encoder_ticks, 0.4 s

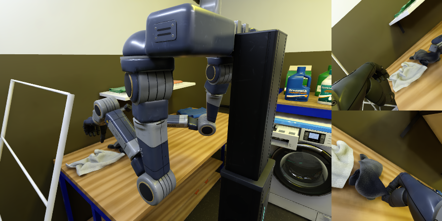R joints 27 24 -61 77 -17 -59 58, 571 -140 849, 16 -5 -99, 95 -26 17, 0, tips 15 40 125, 19 53 126, 5 51 125, -13 47 121, -27 49 109. L joints -22 4 22 125 6 -76 -7, 465 169 1034, 27 -4 -96, -95 13 -27, 42, tips 15 -18 124, 21 -76 126, 4 -75 125, -13 -76 122, -28 -77 109. Torso joints 680. Base. Camera -239 513 1354, 64 -72 -28, -75 -66 -3
2359,2317,1354,2925,1850,1372,2704,0,15,40,125,19,53,126,5,51,125,-13,47,121,-27,49,109,1796,2090,2301,3473,2114,1182,1966,42,15,-18,124,21,-76,126,4,-75,125,-13,-76,122,-28,-77,109,680,0,0,2048

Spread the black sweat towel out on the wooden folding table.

2467,2250,1305,3050,1812,1374,2622,0,19,72,110,20,33,118,5,43,121,-13,47,121,-27,48,109,1796,2090,2301,3473,2114,1183,1966,42,15,-19,124,21,-76,126,4,-75,125,-13,-76,122,-28,-78,109,680,0,0,2048
